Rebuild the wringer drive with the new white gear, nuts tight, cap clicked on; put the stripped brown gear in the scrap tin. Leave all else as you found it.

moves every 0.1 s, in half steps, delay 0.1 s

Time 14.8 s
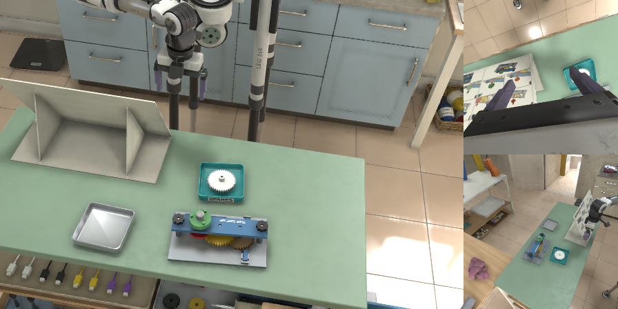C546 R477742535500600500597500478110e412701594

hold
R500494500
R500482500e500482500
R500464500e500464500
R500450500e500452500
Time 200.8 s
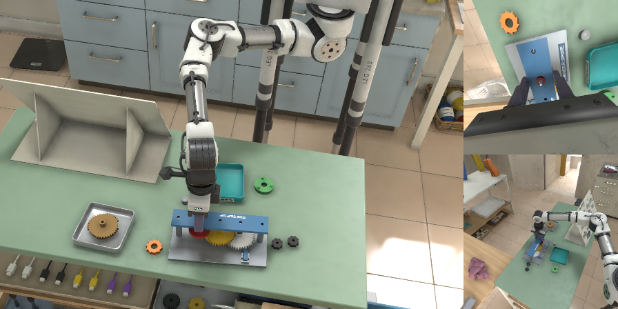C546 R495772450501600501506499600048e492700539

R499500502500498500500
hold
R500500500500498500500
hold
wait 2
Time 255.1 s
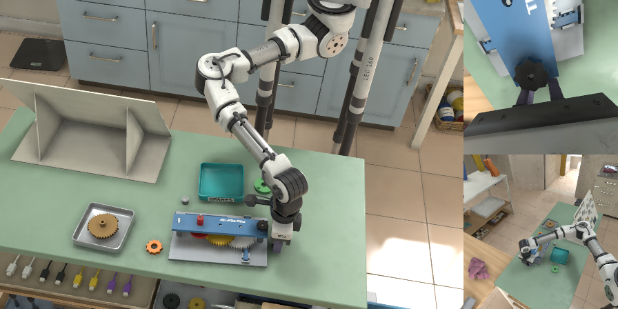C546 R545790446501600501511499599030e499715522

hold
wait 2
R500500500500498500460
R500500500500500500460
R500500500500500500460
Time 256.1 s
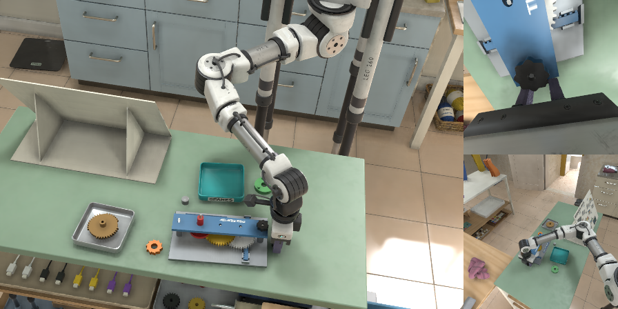C546 R545790446501600501510499599026e499715522

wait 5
R500494500
R500482500
R497454501500498500500
R495426502500496500500
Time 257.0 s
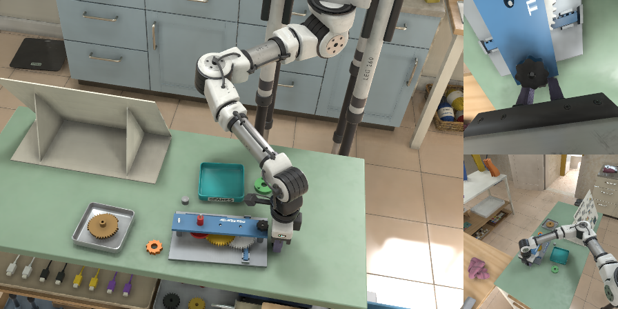C546 R545788446501600501510499599026e499714522

R487402502500492500500e494448510
R476400502500486500500e493446517
R442424504500468500500e486462529
R410456509503450499500e479484541
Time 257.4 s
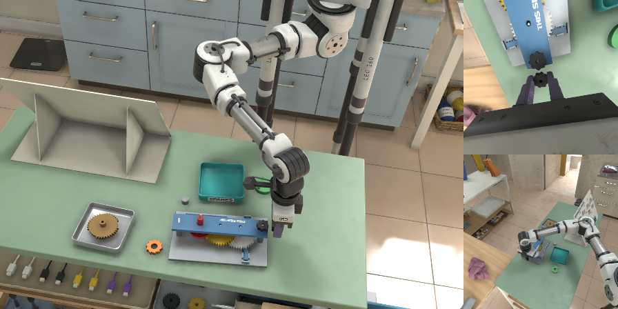C546 R542771446500600500505500600026e497705524

R388478510503440499500e478496547
R387484509500436500500e480500544
R387486509500436500500e482500540
R387484509500436500500e486498533
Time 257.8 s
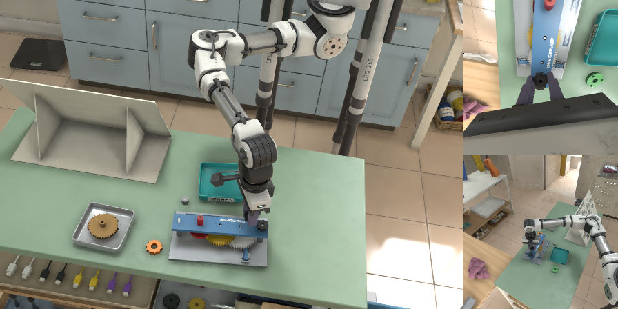C546 R522765448501600501467499595026e493704533

R387490512500436500500e489502528
R387494509499436502500e492504523
R387498509499436502500e493508517
R393506510500438500500e495510509
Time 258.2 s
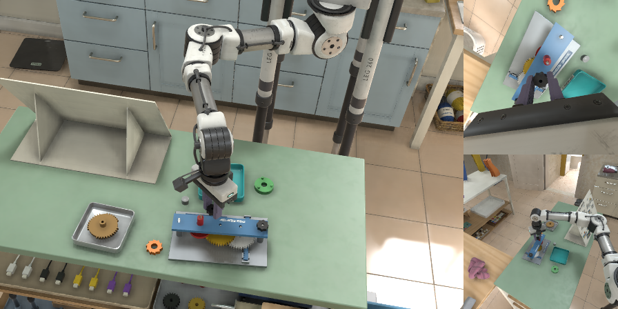C546 R500762449501600501430500572026e491704539

R420524507500454500500e497514505
R450538504499472502500
R479532500501486503500
R493518501
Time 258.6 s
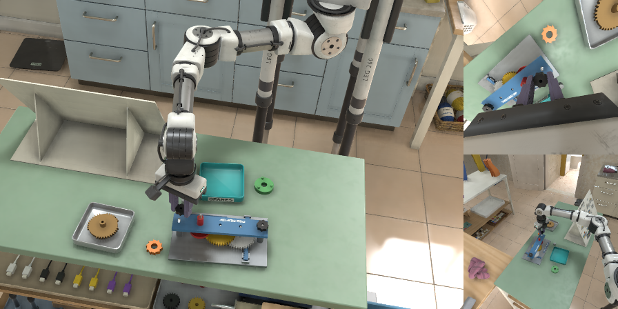C546 R483766451501600501411500545026e490707540

R501508498
hold
hold
R500500500
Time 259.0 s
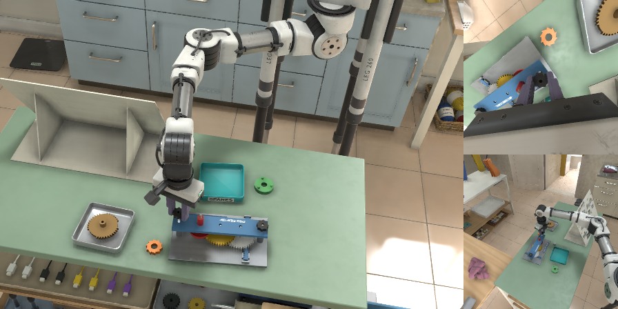C546 R482769451500600501410500543026e490708540

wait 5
R500502500
R499504497
R499508497
R499510497
R500512500
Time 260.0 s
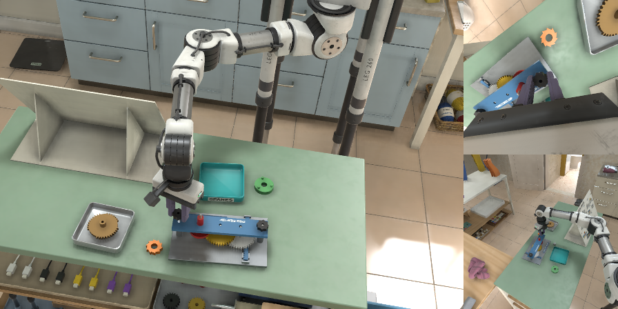C546 R482770450500600501410500543026e490709539

R500512500
R500512500
R500512500
R500502500
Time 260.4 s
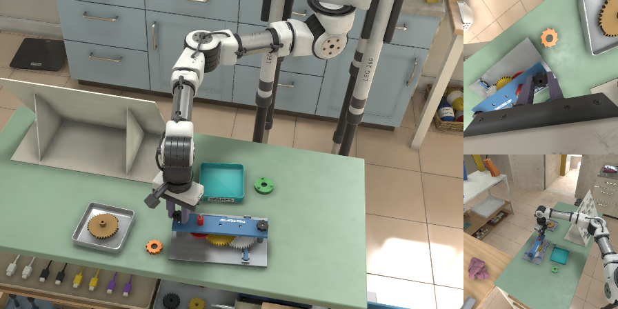C546 R482771450500600501410500543026e490710539

hold
hold
hold
hold
hold
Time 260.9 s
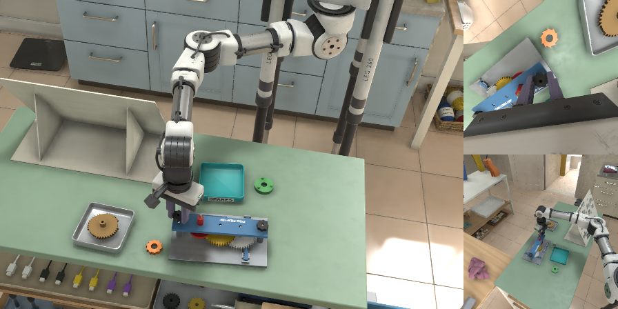C546 R482771450500600501410500543026e490710539

R501502498
R502502497
hold
R502504501
hold
R500504504
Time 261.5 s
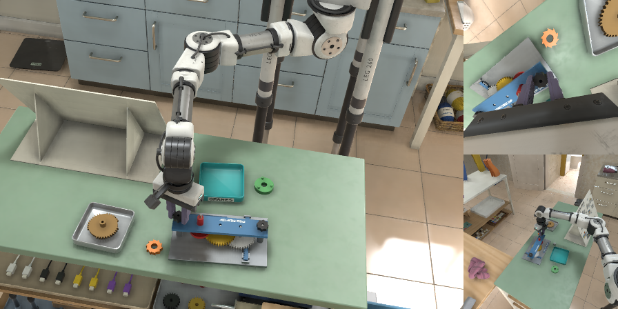C546 R482771450500600501410499543026e490710539

hold
R498500503
R496498502
R495498502
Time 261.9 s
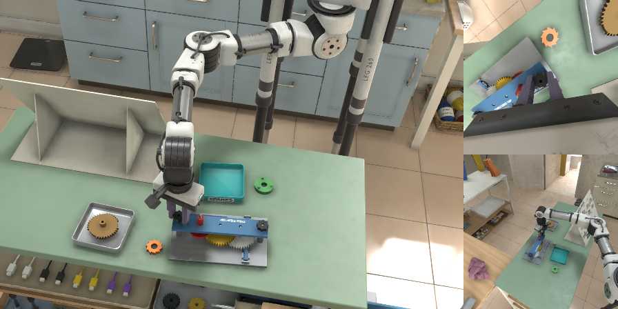C546 R483772450500600501410500543026e490710539

hold
R494498499
hold
R495500497
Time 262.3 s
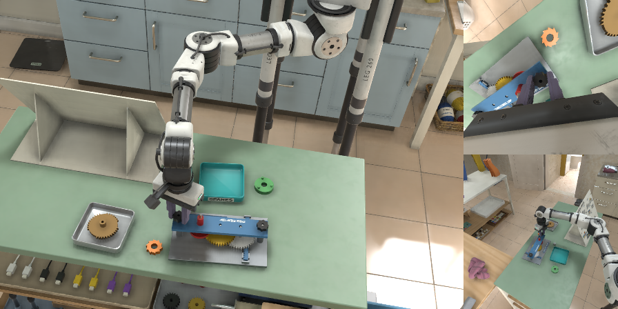C546 R482772450501600501410500543026e490710539

R496500495
hold
hold
hold
R497500498
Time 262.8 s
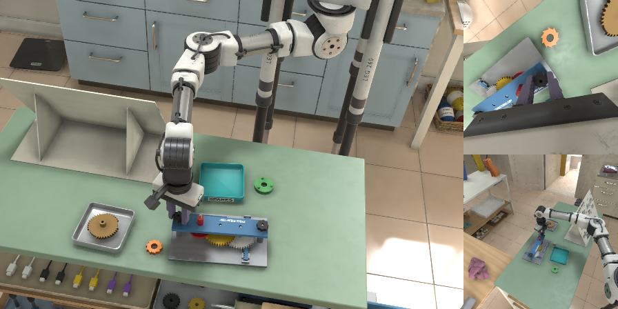C546 R482772450501600502410500543026e491710539

R498504499
R499506502
R497508501
hold
hold
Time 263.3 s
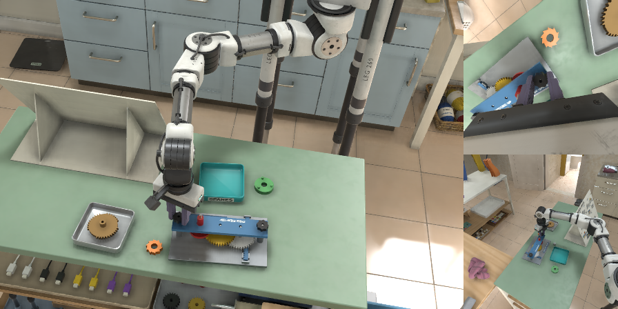C546 R482773450500600501410500543026e490711539

R498500499
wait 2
R499500502497548501500
R499500502497594501500
R499500502500620500500
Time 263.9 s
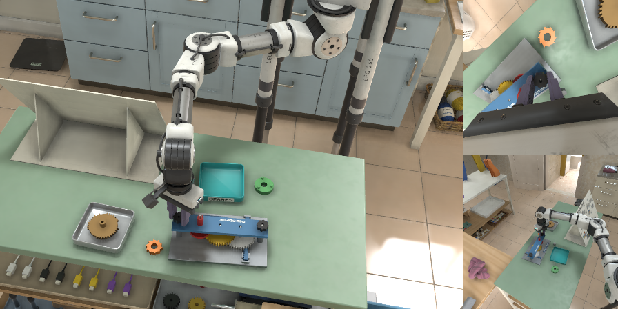C546 R483773450500600500420500560026e490711539

R499500502500622500500
R499500502500622500500
R501500503500622500500
R501500503502622501500
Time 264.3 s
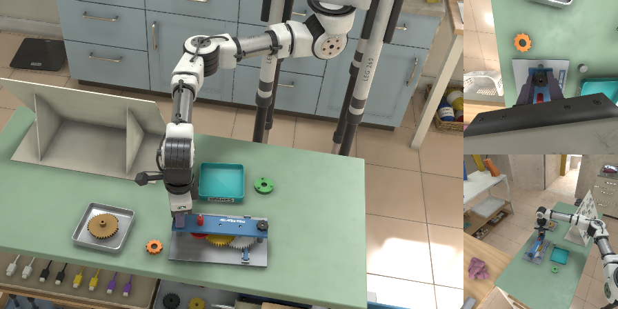C546 R483773450501600500491500600026e490714540

R501500503502622501500e501464498
R501500503500622500500
R501498503500622500500e500476500
R503498499500622500500
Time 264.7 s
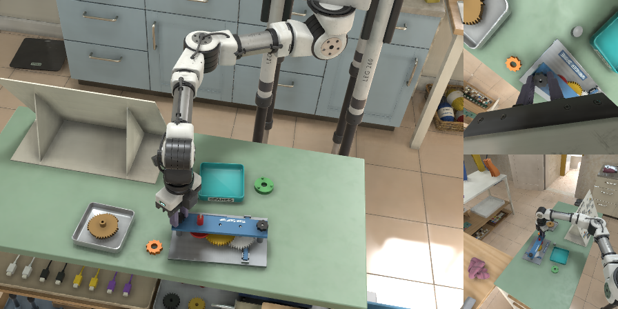C546 R483773450500600501569499573026e490710540

R503498499500622500500e501492498
R504498498499624502500
R504498498499622502500e501494498
R504498498499622502500
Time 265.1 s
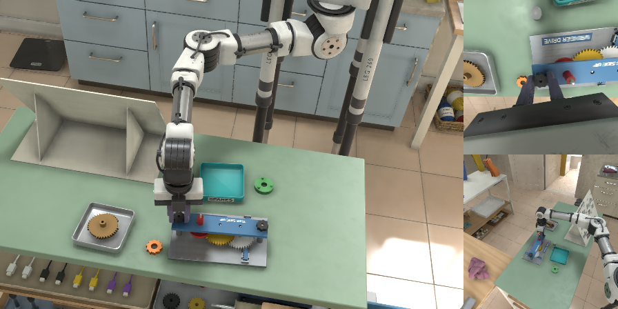C546 R483773450500600501600500496026e490710540

R504498498499622502500e501494498
R504498498499622502500
R503498495499622502500e502492497
R503498495499622502500
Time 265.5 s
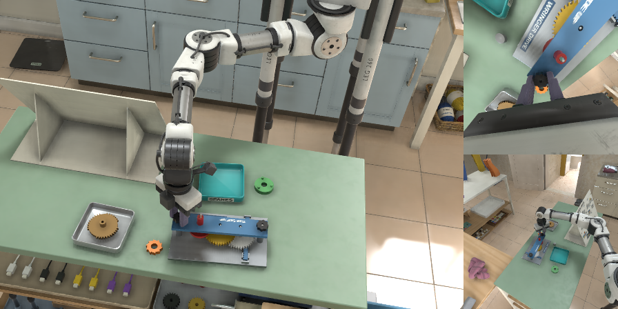C546 R482773450501600501564500423026e490709540

R503498495499622502500e502492501
R502498497499622502500
R501498498499622502500e501490498
R501498498499622502500
